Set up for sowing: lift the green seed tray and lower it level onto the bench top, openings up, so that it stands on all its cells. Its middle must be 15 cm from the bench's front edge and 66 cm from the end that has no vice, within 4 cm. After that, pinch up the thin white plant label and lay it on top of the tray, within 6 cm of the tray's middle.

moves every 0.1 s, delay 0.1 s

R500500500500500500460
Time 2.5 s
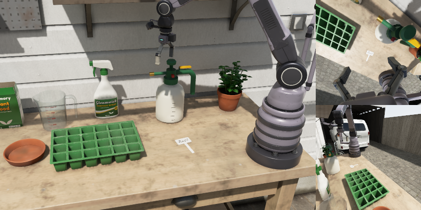C529 R512613542499600500551500586092

R495505496500498500460
R487513489501495501460
R478522484502491502460
R470529482501489503460
R465535482500487504463
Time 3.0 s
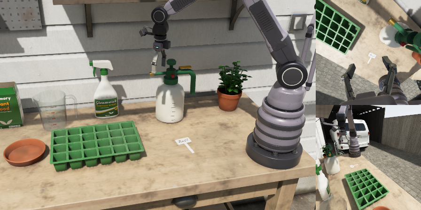C529 R503622536497600502541500591062

R463537482500486504500
R463536482500486504500
R463537482500486504500
R464537482500486505500
R464538482500486505500
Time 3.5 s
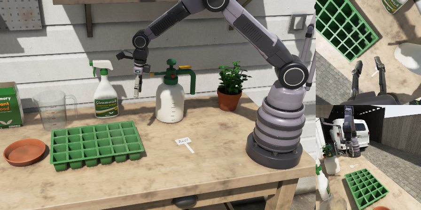C529 R483642526489599500515502599034

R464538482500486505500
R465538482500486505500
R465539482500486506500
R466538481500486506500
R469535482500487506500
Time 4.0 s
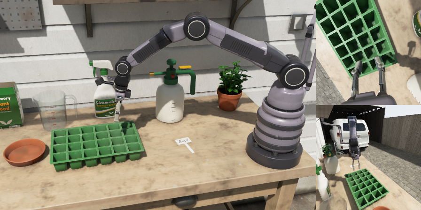C529 R463663516480598496488501599034

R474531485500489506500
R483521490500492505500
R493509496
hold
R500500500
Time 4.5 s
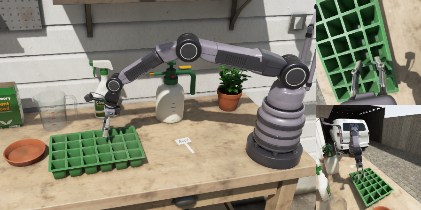C529 R456672512475597494476500597034

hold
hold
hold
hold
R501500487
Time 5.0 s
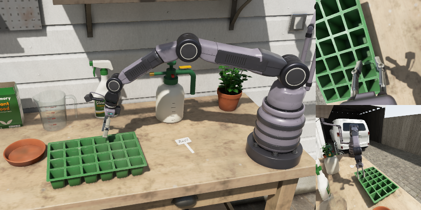C529 R456672512475597494477500597034

R503500473500499500500
R505500464500498500500
R505500462500498500500
R504501464
R503501471500499500500
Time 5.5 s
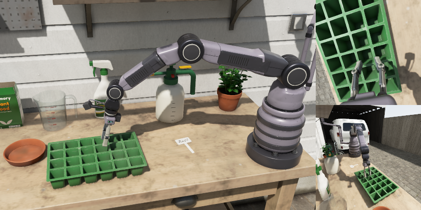C529 R458672494475597493474500597034

R501505483
R498510494
R496515499
R495519499
R495518499
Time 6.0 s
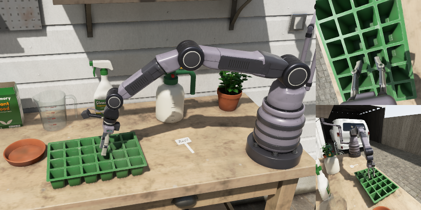C529 R457677489475597493474500596034

R496514499
R498508500
R500503500
hold
R500500500
R500500500500500500473
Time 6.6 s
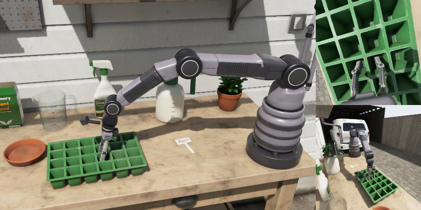C529 R455682489475597493474500596034

hold
hold
hold
hold
hold
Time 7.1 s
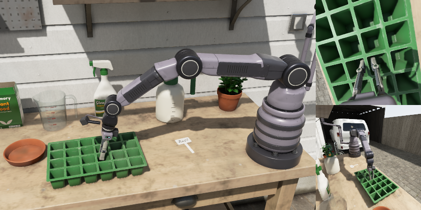C529 R455682489475597493474500596008

hold
hold
R500500500500500500497
hold
hold
hold
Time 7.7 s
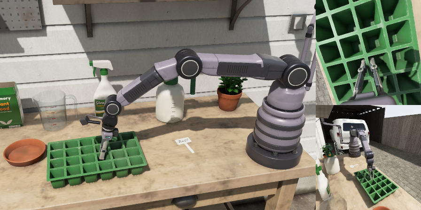C529 R455682489475597493474500596007

hold
R503490501500495500500
R505480502500490500500
R505478502500486500500
R505484501500483500500
R507488502500481500500
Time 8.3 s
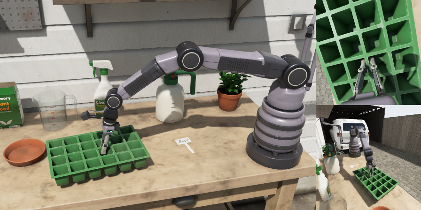C529 R457675490476597489458500591007

R510491503500481500500
R511493504500481500500
R512496505500482500500
R513497505500481500500
R514498504500481500500
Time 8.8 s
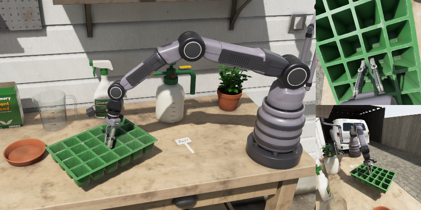C529 R462672491481597483432500573007

R515499505499481500500
R515500506499481499500
R515499506500481500500
R516500505500481500500
R515501505500482500500
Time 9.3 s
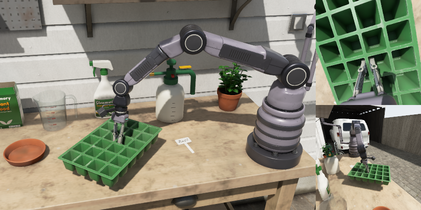C529 R470671494489597477411500545007

R515501505500482500500
R515502505500481500500
R515502505500481500500
R515503505500481500500
R514504505500481500500
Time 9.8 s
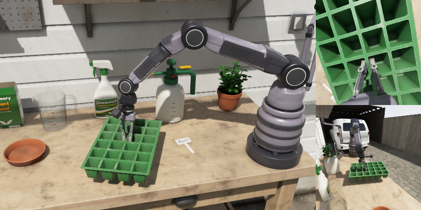C529 R479672497497597474401500511007

R514506505500481500500
R513506505500483500500
R508504503500490500500
R502501501500496500500
hold
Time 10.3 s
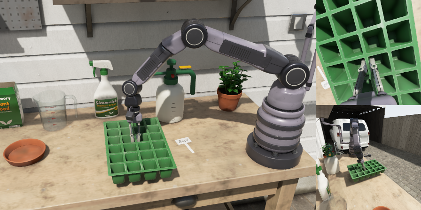C529 R485675499505597475402500480007

R500500500
R500502500
R501509500
R502517499
R502518499
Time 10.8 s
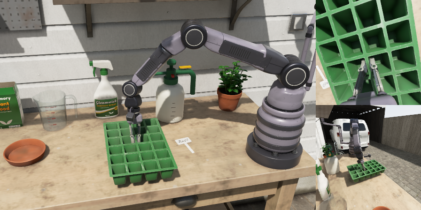C529 R486678499505597475402500480007

R501515499
R501509500
hold
hold
R500501500500500500515
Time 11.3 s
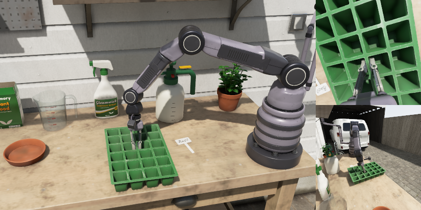C529 R486683499505597475402500480007

hold
hold
hold
hold
hold
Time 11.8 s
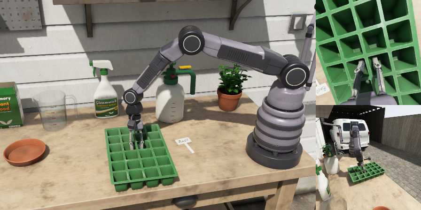C529 R486683499505597475402500480022

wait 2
R500488503500500499540
R500475507500500499540
R503463511500500500540
R510460515502499501540
R525472519505497501540
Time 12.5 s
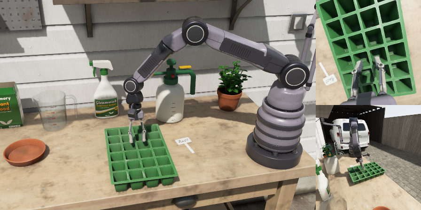C529 R488669503505597476402500479042

R540487520508495501537
R548499519509494501500
R551506518509495501500
R550510518508495502500
R549511518508495502500
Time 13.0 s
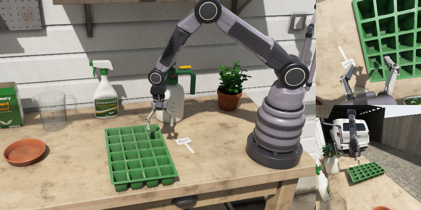C529 R513668514504600492405501470079

R547515518507495502500
R542521519505494502500
R529525520503495501500
R515525519501497501500
R506516513
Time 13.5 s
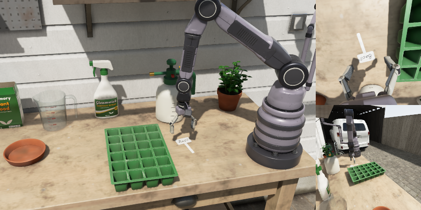C529 R531678523501600500407501462079

hold
hold
hold
hold
R500514500
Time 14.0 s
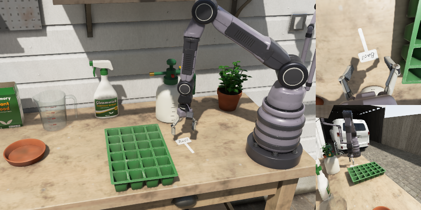C529 R532681525500600500408500462079

R500526500500499500500
R501526500
R500520500
R500511500
hold
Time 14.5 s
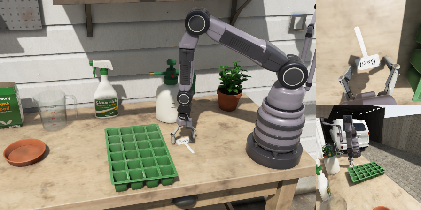C529 R532692525501600500408500461079

hold
R500500500500500501479
hold
R500500500500500500500
hold
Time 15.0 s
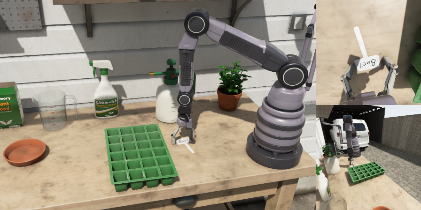C529 R531691525499600500408499461068

hold
hold
R502504500500500499494
hold
hold
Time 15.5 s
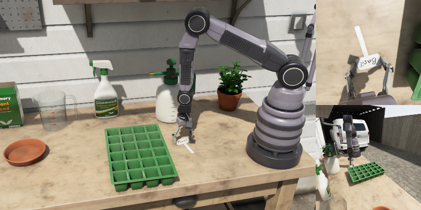C529 R531691525499600500408499461061

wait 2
R501490500
R500475498
R495464489
R489461479500500499500
R479465476
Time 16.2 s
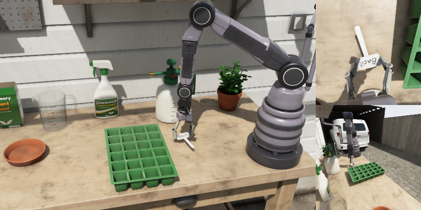C529 R530679522500600500408500461061

R469471475
R460481475
R455491475
R454497476
R454499476
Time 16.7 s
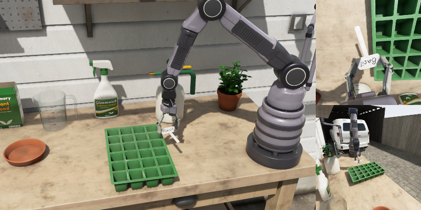C529 R510668508501600500408501461061

R454501475
R455505475
R463511480500500501500
R472515484
R484511491
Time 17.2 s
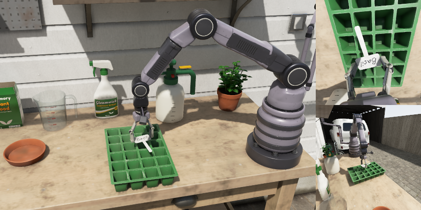C529 R488671496501600500408501461061

hold
hold
hold
R501506500
R502511500
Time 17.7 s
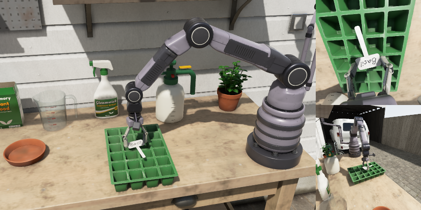C529 R485673495500600500408500461061

R502512499
R502509499
R501505499
hold
R500500500
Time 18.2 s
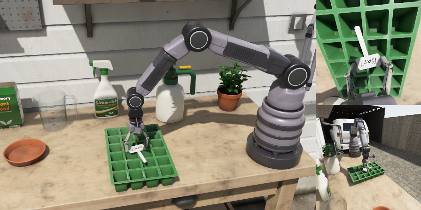C529 R486678494500600500408500461061

hold
R500500501500500500515
hold
R500500500
hold
hold
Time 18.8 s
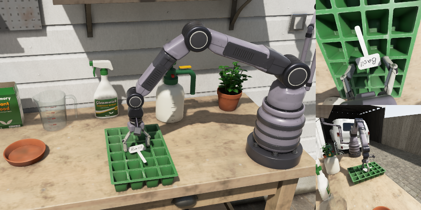C529 R486678494500600500408500461076

hold
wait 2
R500489500500500500516
R500476500
R500467500
R500464500
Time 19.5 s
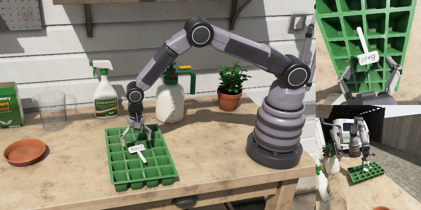C529 R486671494500600500408500461087

R500465500
R500470500
R500482500
hold
hold
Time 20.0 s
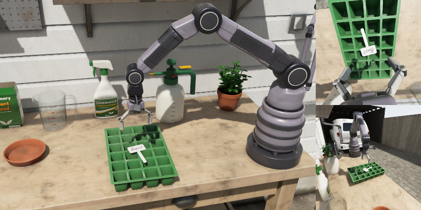C529 R486657494500600500408500461092

hold
hold
hold
hold
hold
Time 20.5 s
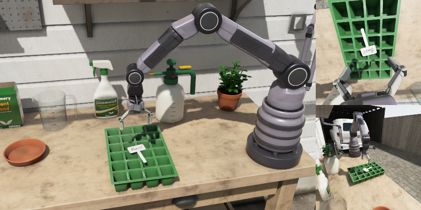C529 R486657494500600500408500461092

hold
hold
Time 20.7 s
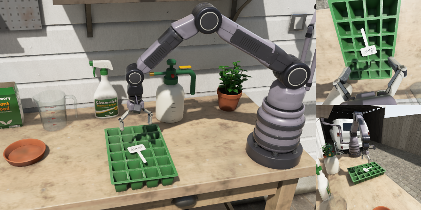C529 R486657494500600500408500461092

hold
hold
hold
hold
hold
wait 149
done
